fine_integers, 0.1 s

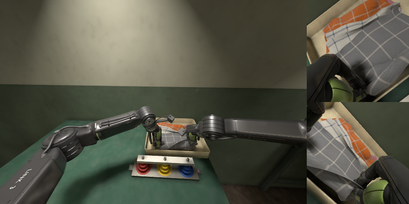R 510 -176 886, 4 -7 -100, 99 14 3, 0, tips 16 47 123, 23 53 126, 8 51 126, -12 47 122, -27 49 109. L 517 -12 852, -32 -14 -94, -94 16 30, 0, tips 15 -41 124, 22 -51 126, 8 -51 126, -12 -47 122, -27 -49 110. Base. Camera 115 3 1308, 90 4 -44, 4 -100 0
51006,-17555,88595,20145,23106,-485,0,1597,4653,12342,2298,5258,12639,776,5091,12582,-1250,4670,12184,-2719,4913,10888,51688,-1190,85227,18326,-21175,-1539,0,1542,-4109,12446,2214,-5147,12605,838,-5134,12566,-1204,-4741,12194,-2728,-4893,10958,0,0,0

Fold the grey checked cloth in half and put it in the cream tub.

51004,-17644,88668,20150,23116,-485,0,2034,8221,10135,1825,2705,11382,464,3865,11915,-1250,4665,12185,-2710,4910,10888,51565,-1123,85325,18143,-21039,-1340,0,2042,-8131,10037,1790,-2545,11268,466,-3799,11884,-1249,-4821,12191,-2719,-4890,10958,-2,-17,0
